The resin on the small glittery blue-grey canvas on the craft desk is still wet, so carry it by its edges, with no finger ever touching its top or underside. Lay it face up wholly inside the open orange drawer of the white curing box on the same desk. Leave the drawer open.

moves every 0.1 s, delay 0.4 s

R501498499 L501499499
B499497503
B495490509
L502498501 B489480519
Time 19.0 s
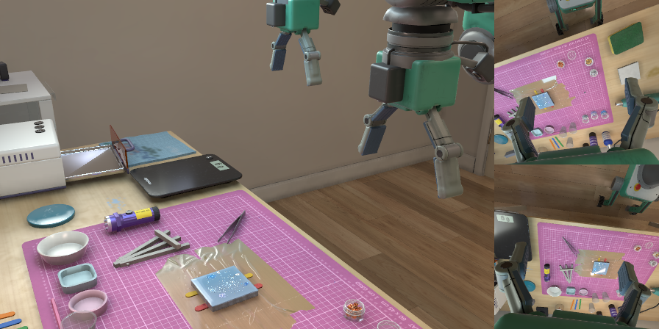C522 R519550468500600500542500409116e588455438 L545558381500600500541500409116e590499310

B484470529
R501500506 L501498506 B480460538
B476452545
B473445552
B471441557
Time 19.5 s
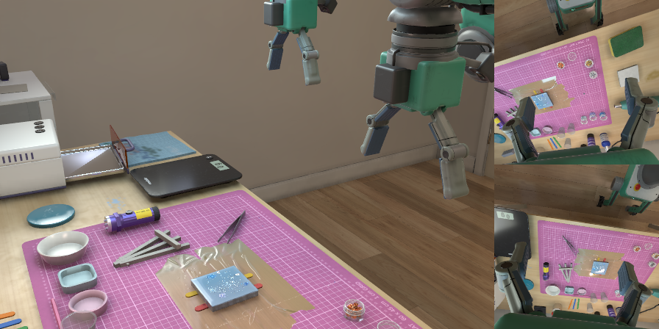C522 R517549468500600501546501411116e587455443 L547558383500600500546500411116e595499315

B470438559
B470437561
B470437560
B471440558
B472444554
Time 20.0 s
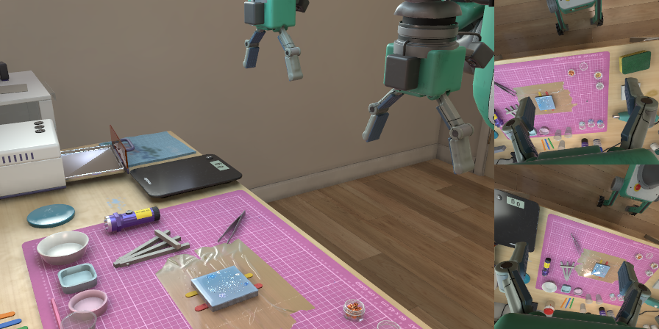C522 R507550477500600500561500421116e580455464 L552558399500600500561500421116e612499340

B475450548
B479457541
B483465533
B487475524
B492486514
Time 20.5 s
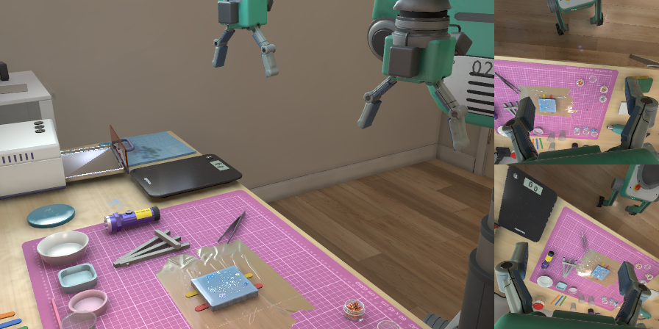C522 R494550482500600500576500435116e570455484 L554558415500600500576500435116e626499368

hold
hold
hold
hold
hold
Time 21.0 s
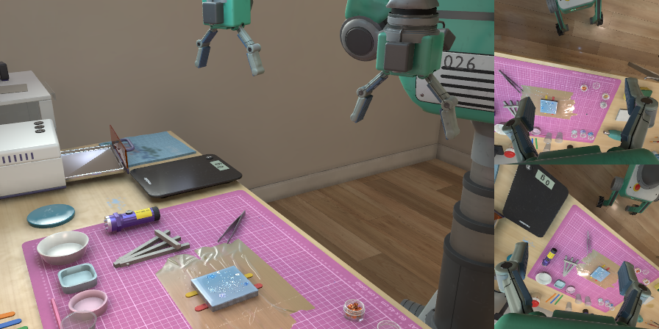C522 R489550484500600500581500441116e566455490 L554558421501600500581499441116e630499379

hold
hold
hold
hold
hold
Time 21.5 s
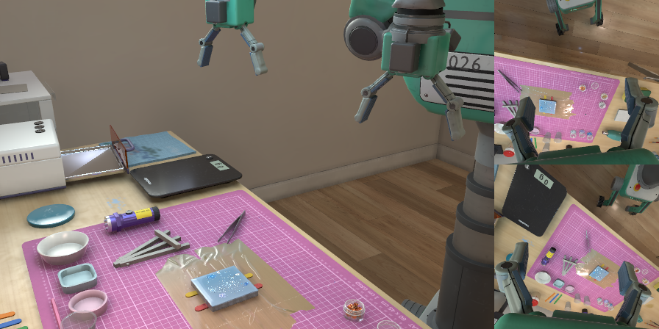C522 R490550483500600500581500441116e565455491 L555558420500600500581500441116e629499380

R502503491500501500478
R501508481500502500500
R501515468500504500500e490508485
R501519460500505500500e484506490
R501521454500506501500e480506490
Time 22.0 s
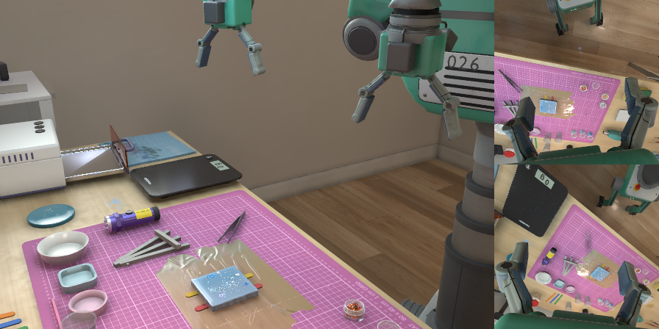C522 R490550482500600500580500440116e565455490 L555558420500600500581500441116e629499380

R501522453500507501500e477507490
R501522452499508500500e475510488
R501522452499509500500e475513486
R501522452499509500500e477516482
R502523452499509500500e478519480
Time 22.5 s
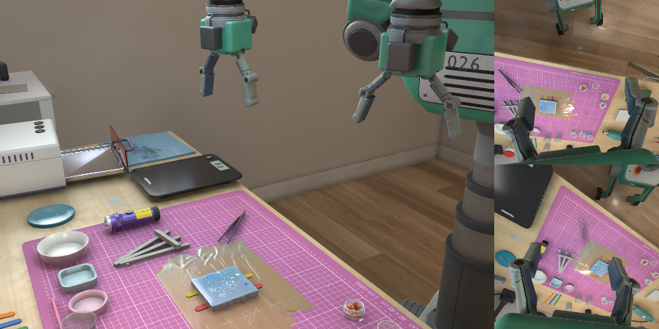C522 R490561462500600501574501433094e558459484 L555558420500600500581500441116e629499380

R501524452499509501500e477521479
R501525454499509501500e479524477
R501528456499508500500e479527475
R501531458499507500500e480531474
R500535461499506501500e483535473
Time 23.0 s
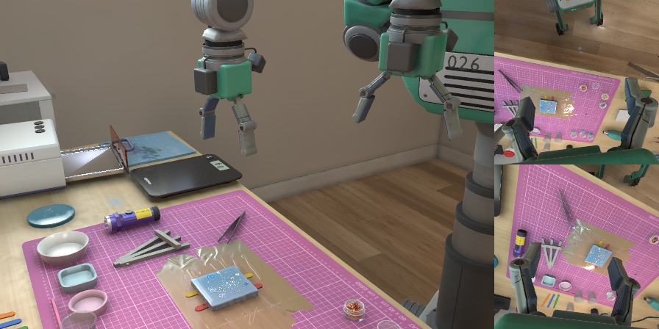C522 R491573437500600501563501422094e547467475 L555558420500600500581500441116e629499380

R500538464500505501500e486538473
R501539470500503501500e481537478
R501538476
R500530484
R501521490499500500500
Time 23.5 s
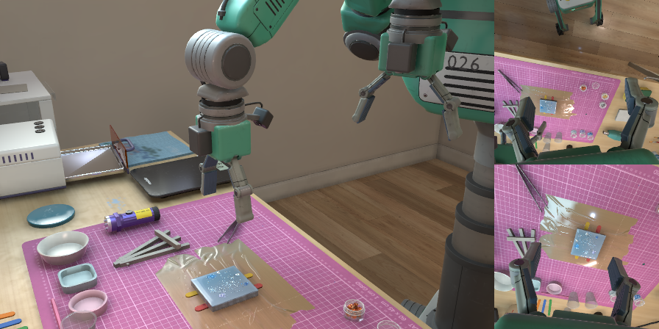C522 R491591416500600501553501415094e539483461 L555558420500600500581500441116e629499380

R501509496
hold
hold
R501498500
R501500500
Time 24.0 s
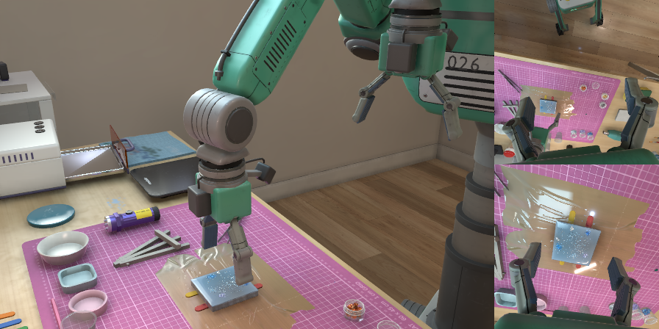C522 R491605408500600501552500414094e534494455 L555558420500600500581500441116e629499380

R499507502
R498515503
R498519503
R500519501
R501513500
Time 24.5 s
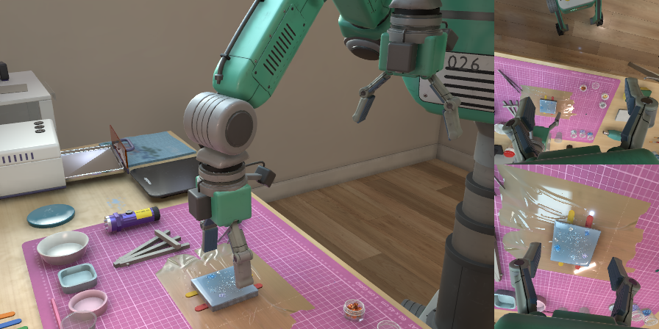C522 R491606408500600500552500415094e534495455 L555558420500600500581500441116e629499380

R501508501
hold
hold
hold
R502498500500500500474
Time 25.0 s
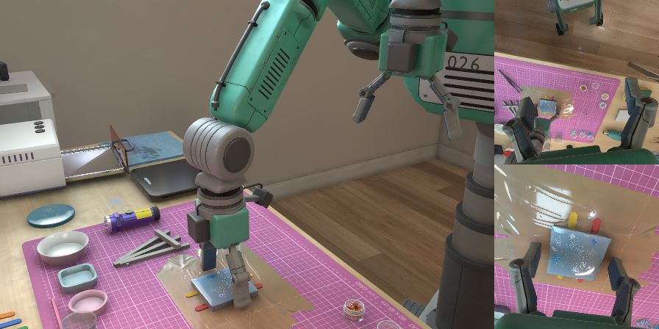C522 R490615408500600500552500415094e531500453 L555558420500600500581500441116e629499380

hold
hold
hold
hold
hold
R501496500
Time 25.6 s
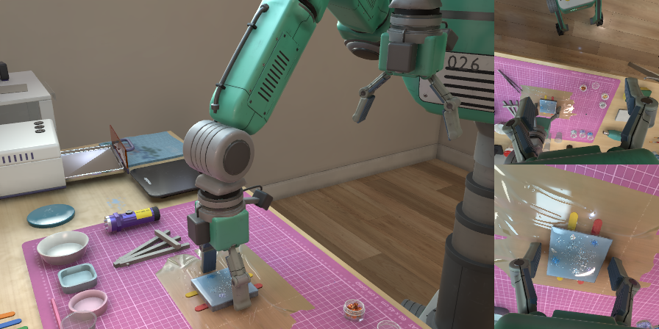C522 R490615408500600500552500415079e531501453 L555558420500600500581500441116e629499380

R501492500
R501485501500500501490
R501478501
R501473500
R501471500
R501477501
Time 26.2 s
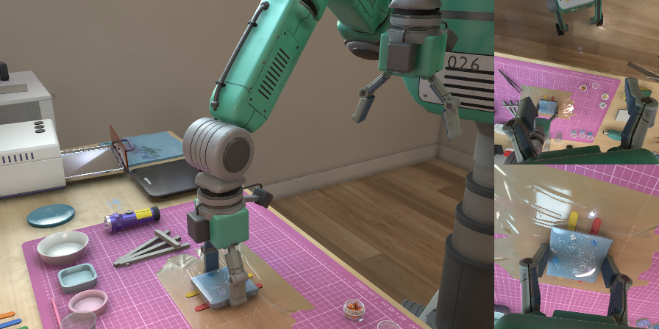C522 R490613408500600500552500415073e532499454 L555558420500600500581500441116e629499380

hold
R501496500
hold
hold
R502498501
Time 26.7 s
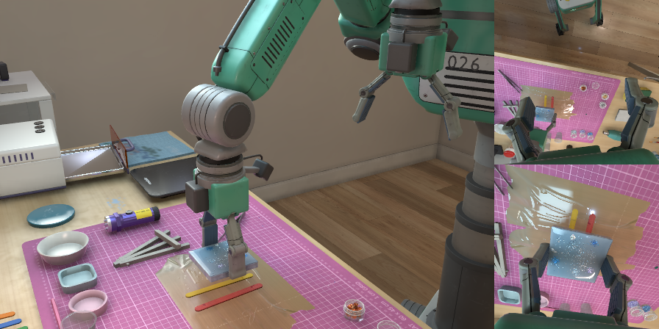C522 R490602408499600500552500415073e534492456 L555558420500600500581500441116e629499380

R501497502
R496493509
R489487518
R481481530
R475479539500501500500
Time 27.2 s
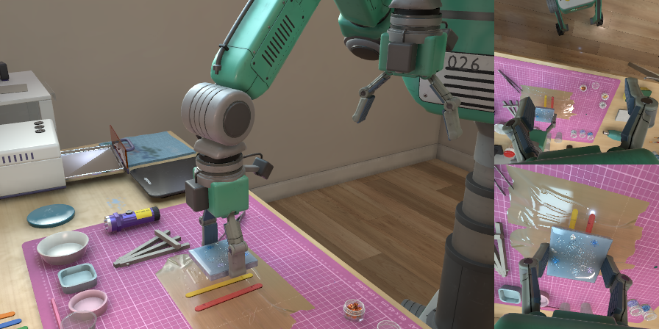C522 R490602408500600500552500415073e534492456 L555558420500600500581500441116e629499380

R471481545
R469485547500502500500
R468489548
R468492549501502500500
R469496549501502500500
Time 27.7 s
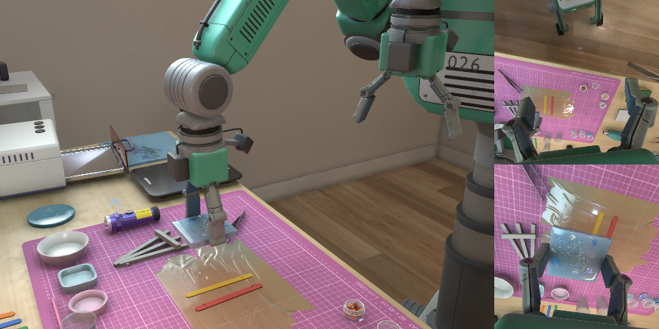C522 R479595424499600500551500414073e528483466 L555558420500600500581500441116e629499380

R468497548500502500500
R468498549500502500500
R468498549
R469498548501502501500e479505522
R469497548501502501500e479506522
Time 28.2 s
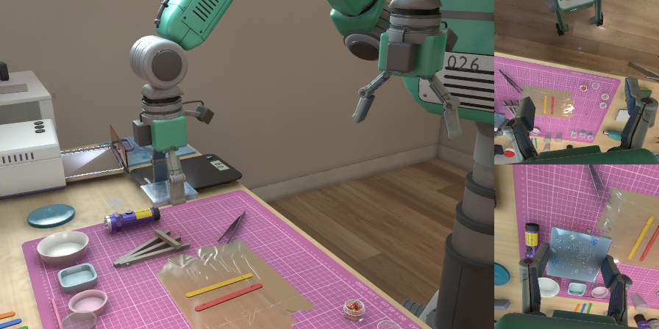C522 R462592448500600500548500412073e515479481 L555558420500600500581500441116e629499380

R469497548500502501500e478508525
R468497549500502500500
R468498550500502500500
R468498549
R469498548500502501500
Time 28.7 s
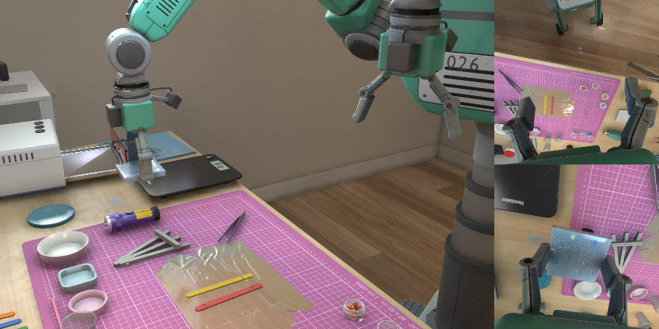C522 R444592473500600500545500411073e504480494 L555558420500600500581500441116e629499380

R469498548
R469498548
R468498549
R468498549
R468499549
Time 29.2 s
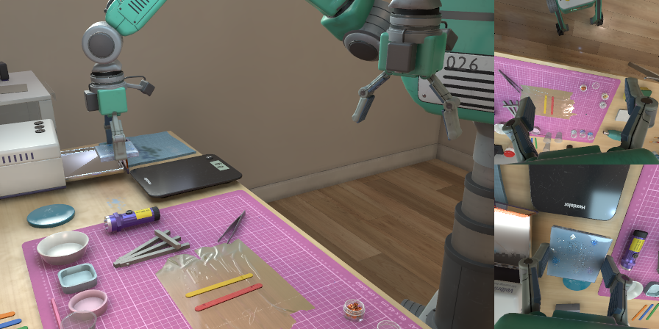C522 R426592497500600499543499410073e493485510 L555558420500600500581500441116e629499380

R469505547
R472513544501501501500
R479528534
R487538522
R495537510
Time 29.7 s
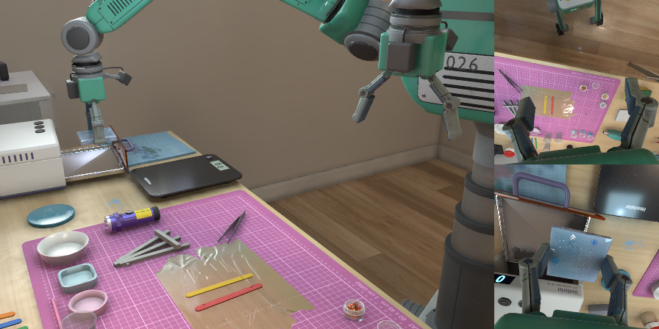C522 R408593522500600500543499410073e484497525 L555558420500600500581500441116e630499379

R499527502
R502516499
R503510499
R503504500
hold
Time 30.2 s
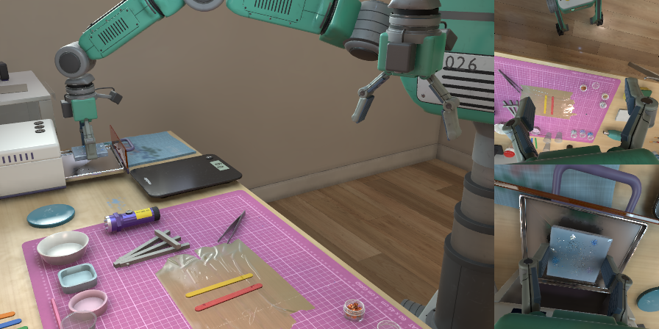C522 R401610532500600500542500409073e477514530 L554558420500600500581500441116e630499379

hold
hold
R502499500500500500520
hold
hold
hold
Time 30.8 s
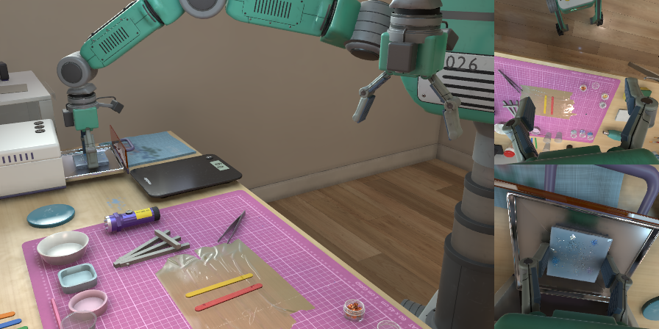C522 R401612532500600500542500409073e477517530 L555558420500600500581500441116e630499379

hold
hold
R502492500
R502484500
R503472499
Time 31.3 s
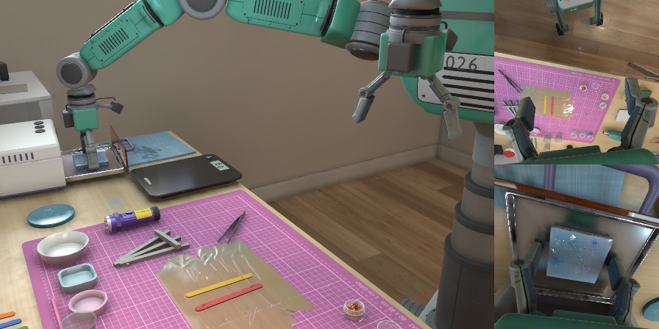C522 R401613532500600500542500409093e476517530 L555558420500600500581500441116e630499379

R504461499
R506453501
R511450504
R517453507
R522458509
